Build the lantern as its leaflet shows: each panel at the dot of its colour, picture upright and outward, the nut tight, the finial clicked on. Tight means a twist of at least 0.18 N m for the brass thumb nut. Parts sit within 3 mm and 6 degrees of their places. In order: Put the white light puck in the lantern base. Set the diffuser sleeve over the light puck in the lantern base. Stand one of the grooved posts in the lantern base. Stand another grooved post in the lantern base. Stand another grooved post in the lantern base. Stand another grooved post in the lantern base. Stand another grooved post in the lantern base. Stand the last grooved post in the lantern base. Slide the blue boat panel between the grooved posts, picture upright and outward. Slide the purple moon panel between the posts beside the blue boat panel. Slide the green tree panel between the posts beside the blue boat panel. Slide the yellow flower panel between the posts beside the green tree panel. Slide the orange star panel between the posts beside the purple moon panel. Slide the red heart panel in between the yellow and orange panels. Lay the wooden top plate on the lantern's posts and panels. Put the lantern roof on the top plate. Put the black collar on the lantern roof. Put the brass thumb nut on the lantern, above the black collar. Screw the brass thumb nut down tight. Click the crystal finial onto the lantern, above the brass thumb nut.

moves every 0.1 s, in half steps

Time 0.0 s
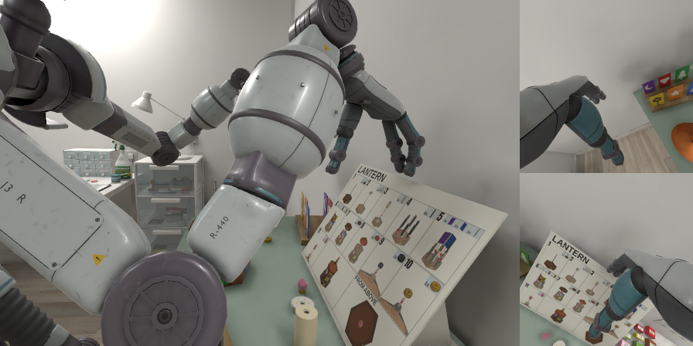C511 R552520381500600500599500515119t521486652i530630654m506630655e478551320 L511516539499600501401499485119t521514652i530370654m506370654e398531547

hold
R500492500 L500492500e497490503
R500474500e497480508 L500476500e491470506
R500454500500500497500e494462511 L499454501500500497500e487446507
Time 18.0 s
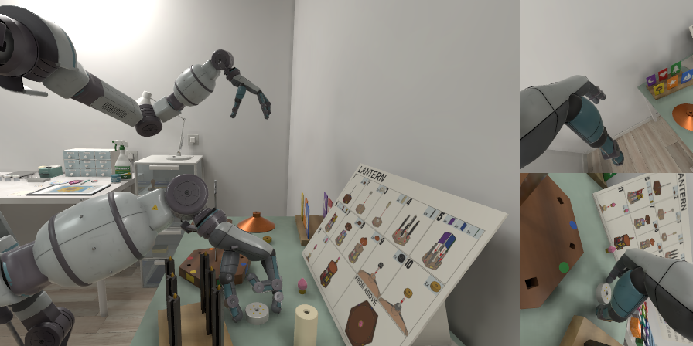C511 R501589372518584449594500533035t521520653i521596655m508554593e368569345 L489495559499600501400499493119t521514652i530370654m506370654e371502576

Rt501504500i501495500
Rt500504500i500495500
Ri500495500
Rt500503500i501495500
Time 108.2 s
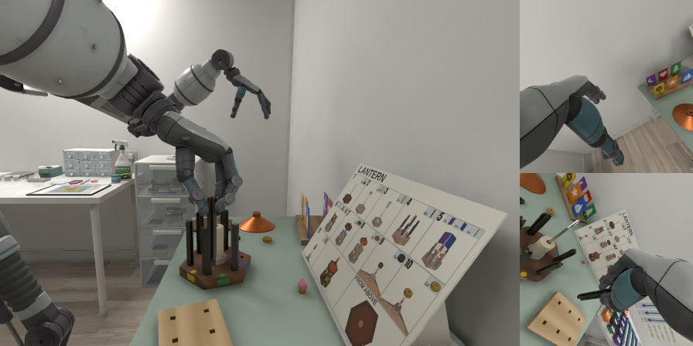C511 R479538374518589458591500541004t521545653i533569655m508570654e419452280 L489495558499600501400499493119t521514652i530370654m506370654e371502576

R519450594500502500500e571476576
R520448595e567474577
R518454595503500500500e562476580
R518464598e560480587
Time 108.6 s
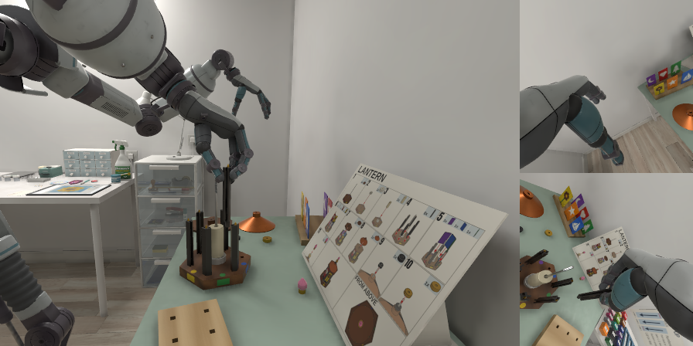C511 R483528394518589459592500540004t521545653i533569655m508570654e433447296 L489495559499600501400499493119t521514652i530370654m506370654e371502576

R519480599e559490591
R520512595501500499500e556510591
R518548584e549532587
R512580561501502499500e536550568
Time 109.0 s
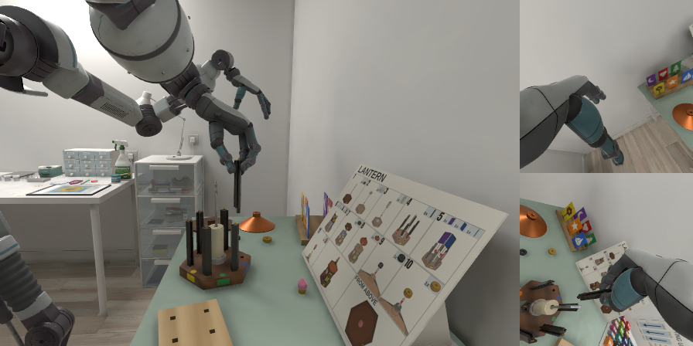C511 R487530413518589459592500539004t521545653i533569655m508570654e445449314 L489495559499600501400499493119t521514652i530370654m506370654e371503576

R510592535e522554545
R503604514e511560526
R500602503e506562514
R501582499e500548506
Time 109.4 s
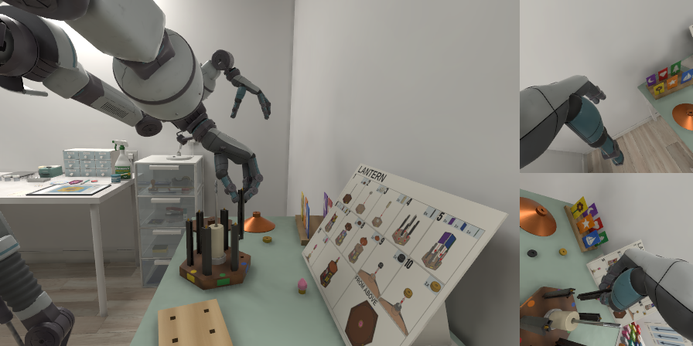C511 R489549418518589459592499538004t521545653i533569655m508570654e449460322 L489494558499600501400499493119t521514652i530370654m506370654e371502576

R500564497e499536504
R500532500
hold
Rt501515495i499491496
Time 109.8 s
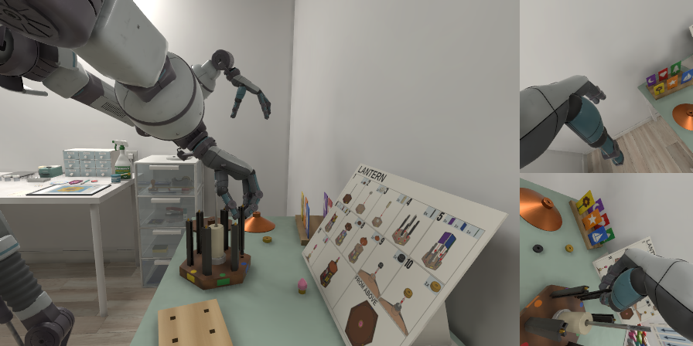C511 R489558418518589459592499539004t521545653i533569655m508570654e449465323 L489495559499600501400499493119t521514652i530370654m506370654e371502576

R500500497
hold
hold
R500502500503500497500
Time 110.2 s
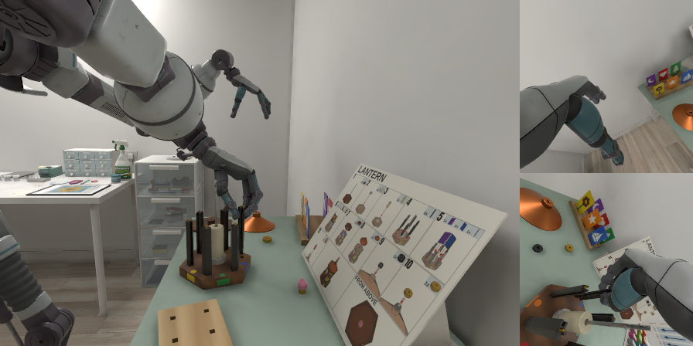C511 R489558418518589459592499539004t520545653i534568654m508570654e449465323 L489495558499600501400499493119t521514652i530370654m506370654e371502576

R497504500503500494500
R497508500
R500508500501500499500
hold
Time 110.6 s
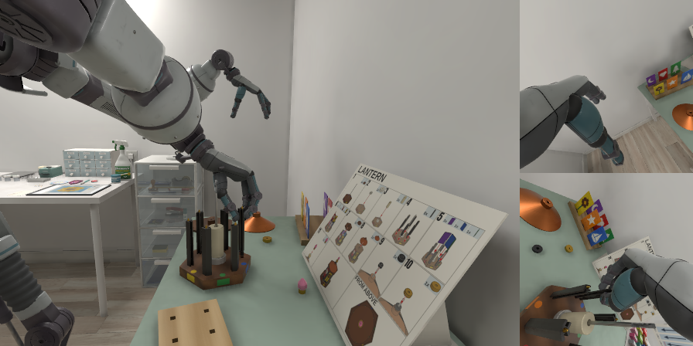C511 R489559418521590461592496539004t520545653i535568654m508570654e448467322 L489495558499600501400499493119t521514652i530370654m506370654e371502576

hold
hold
R499500501499500499500
R499502501
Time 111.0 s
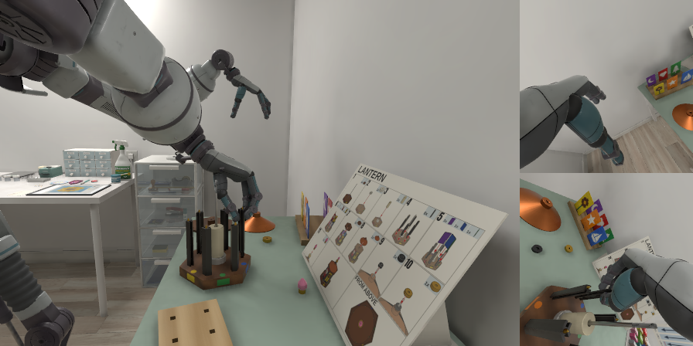C511 R489559418521590461592496539004t520545653i535568654m508570654e448467323 L489495558499600501400499493119t521514652i530370654m506370654e371502576

R499504501
R500506500
R500510500
R500514500
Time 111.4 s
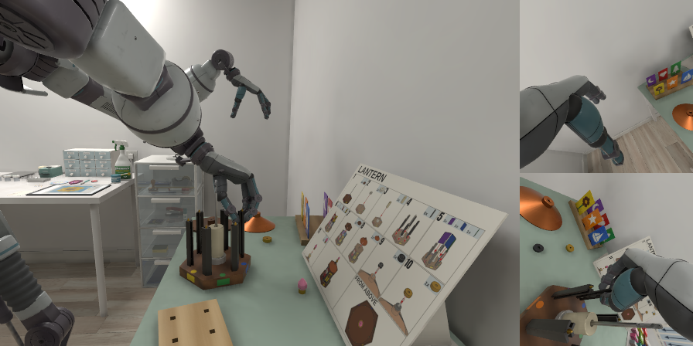C511 R489561418521589460592495539004t520545653i535568654m508570654e449468323 L489495558499600501400499493119t521514652i530370654m506370654e371502576

R500510500
hold
hold
R500508500
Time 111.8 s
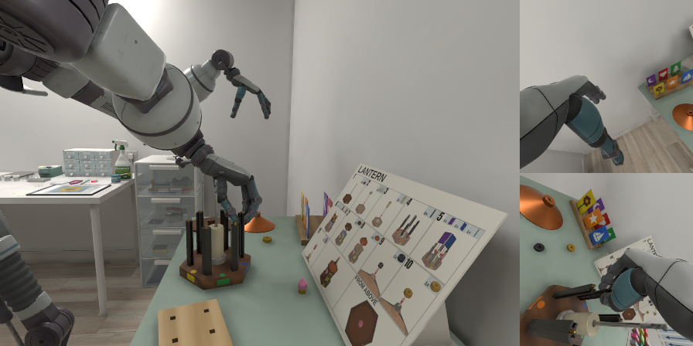C511 R489562418521589460592495539004t520545653i534568654m508570654e449469323 L489495558499600501400499493119t521514652i530370654m506370654e371502576

R500514500t502512496i498494498m500495498
R500512500t501504499i499498499m500498499
Rt500499500i500501500m500501500e503496503
hold
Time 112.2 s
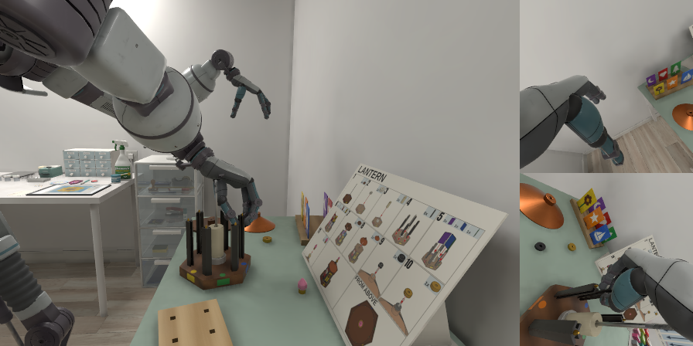C511 R489564418521589460592495539007t520543653i534570654m509571654e449470324 L489495558499600501400499493119t521514652i530370654m506370654e371502576

Rt500499500i500501500m500501500
hold
Rt500497500i500503500m500503500
Rt501496500i500504500m500505500
Rm500504500
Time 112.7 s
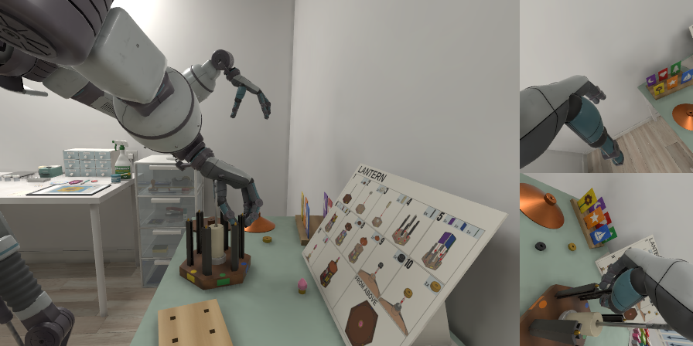C511 R489564418521589460592495539013t520541653i534572654m509575654e449470324 L489495558499600501400499493119t521514652i530370654m506370654e371502576

Rt501499500i500504500
R500496500
R500476500
R503452500500502500500i499501500
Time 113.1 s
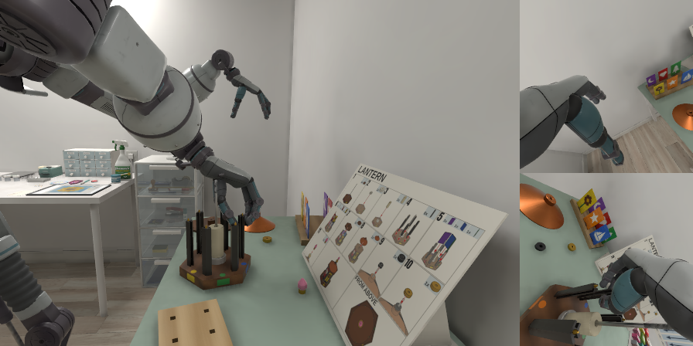C511 R489562418521589460592495539017t521539653i534576654m509577654e449469323 L489495559499600501400499493119t521514652i530370654m506370654e371502576

R515434507500504500500e504462501
R532432516501508499500e508460514
R562450526503514500500e514474534
R583474530503518500500e517492545
